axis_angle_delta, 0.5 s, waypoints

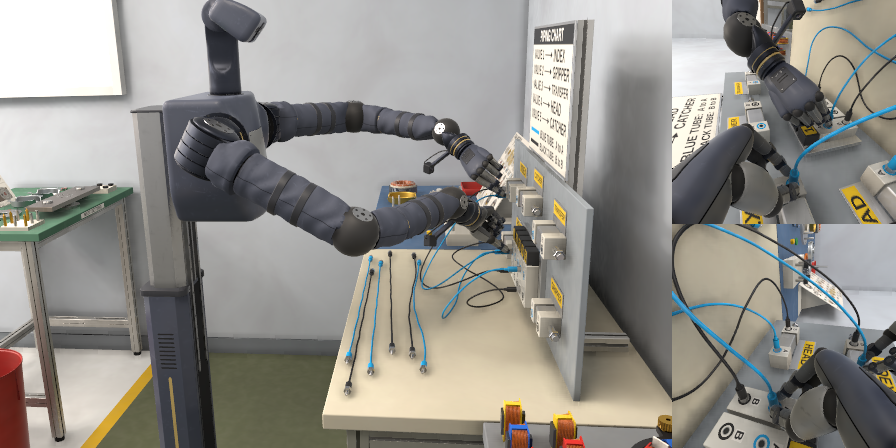R 688 86 130, 76 5 -64, -6 100 1, 1, tips 16 36 124, 16 59 127, 7 45 63, -10 43 56, -22 41 51. L 690 187 245, 76 -5 -64, 6 100 0, 3, tips 17 -34 124, 16 -58 126, 6 -45 63, -10 -42 56, -22 -42 51. Base. Camera 473 -1474 604, -12 96 -26, 99 11 -3

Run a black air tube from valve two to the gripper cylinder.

right position: -4.6 -5.0 3.6; rotation: 0.03 -0.03 -1.00 16.2; gripper: 0.8; thumb: -0.1 -0.6 0.0; index: -0.1 0.5 -0.2; middle: 0.0 -0.1 0.6; ring: 0.0 -0.1 0.6; little: 0.0 -0.2 0.5
left position: -5.5 4.1 2.4; rotation: -0.02 -0.03 1.00 17.4; gripper: 0.8; thumb: -0.1 0.4 0.0; index: 0.0 -0.5 0.0; middle: 0.0 0.1 0.7; ring: 0.0 0.2 0.8; little: 0.1 0.2 0.6
